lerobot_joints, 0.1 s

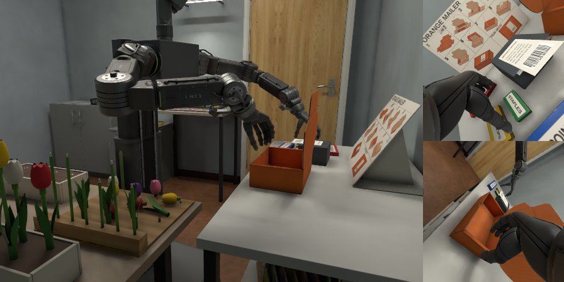R joints 59 57 -64 105 93 -55 -56, 516 -172 196, 31 3 -95, 4 100 4, 40, tips 13 13 105, 18 66 105, 3 66 105, -11 66 102, -23 68 91. L joints 76 70 -98 98 61 -36 33, 545 348 121, 0 -1 -100, -99 16 0, 79, tips 13 7 104, 18 -85 106, 4 -85 105, -10 -86 102, -23 -85 87. Torso joints 730. Base. Camera 819 -1019 413, -47 85 -23, 88 48 0
{"right_j1.pos": 58.7, "right_j2.pos": 57.4, "right_j3.pos": -63.5, "right_j4.pos": 105.4, "right_j5.pos": 93.0, "right_j6.pos": -54.7, "right_j7.pos": -55.6, "right_grip.pos": 49, "right_thumb_x.pos": 12.9, "right_thumb_y.pos": 13.4, "right_thumb_z.pos": 104.6, "right_index_x.pos": 18.0, "right_index_y.pos": 65.6, "right_index_z.pos": 105.3, "right_middle_x.pos": 3.0, "right_middle_y.pos": 65.9, "right_middle_z.pos": 105.0, "right_ring_x.pos": -10.5, "right_ring_y.pos": 66.0, "right_ring_z.pos": 101.8, "right_little_x.pos": -23.0, "right_little_y.pos": 67.7, "right_little_z.pos": 91.4, "left_j1.pos": 75.6, "left_j2.pos": 69.6, "left_j3.pos": -97.7, "left_j4.pos": 97.5, "left_j5.pos": 61.5, "left_j6.pos": -36.0, "left_j7.pos": 33.5, "left_grip.pos": 98, "left_thumb_x.pos": 12.6, "left_thumb_y.pos": 7.0, "left_thumb_z.pos": 104.3, "left_index_x.pos": 17.7, "left_index_y.pos": -85.1, "left_index_z.pos": 105.5, "left_middle_x.pos": 3.7, "left_middle_y.pos": -84.8, "left_middle_z.pos": 105.1, "left_ring_x.pos": -10.3, "left_ring_y.pos": -85.8, "left_ring_z.pos": 102.3, "left_little_x.pos": -23.3, "left_little_y.pos": -85.1, "left_little_z.pos": 87.2, "t1.pos": 730.1, "forward.pos": 0.0, "left.pos": 0.0, "turn_left.pos": 0.0}

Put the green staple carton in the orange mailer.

{"right_j1.pos": 58.6, "right_j2.pos": 57.5, "right_j3.pos": -63.5, "right_j4.pos": 105.5, "right_j5.pos": 92.9, "right_j6.pos": -54.6, "right_j7.pos": -55.5, "right_grip.pos": 49, "right_thumb_x.pos": 12.1, "right_thumb_y.pos": 13.6, "right_thumb_z.pos": 104.6, "right_index_x.pos": 18.0, "right_index_y.pos": 65.7, "right_index_z.pos": 105.3, "right_middle_x.pos": 3.0, "right_middle_y.pos": 66.0, "right_middle_z.pos": 105.0, "right_ring_x.pos": -10.5, "right_ring_y.pos": 66.1, "right_ring_z.pos": 101.7, "right_little_x.pos": -23.6, "right_little_y.pos": 67.3, "right_little_z.pos": 91.7, "left_j1.pos": 73.9, "left_j2.pos": 67.6, "left_j3.pos": -100.0, "left_j4.pos": 95.9, "left_j5.pos": 54.2, "left_j6.pos": -34.4, "left_j7.pos": 42.5, "left_grip.pos": 98, "left_thumb_x.pos": 12.7, "left_thumb_y.pos": 7.0, "left_thumb_z.pos": 104.6, "left_index_x.pos": 17.6, "left_index_y.pos": -85.2, "left_index_z.pos": 105.4, "left_middle_x.pos": 3.7, "left_middle_y.pos": -85.0, "left_middle_z.pos": 105.1, "left_ring_x.pos": -10.2, "left_ring_y.pos": -85.4, "left_ring_z.pos": 102.2, "left_little_x.pos": -23.3, "left_little_y.pos": -85.1, "left_little_z.pos": 86.9, "t1.pos": 730.6, "forward.pos": 0.0, "left.pos": 0.1, "turn_left.pos": 0.0}
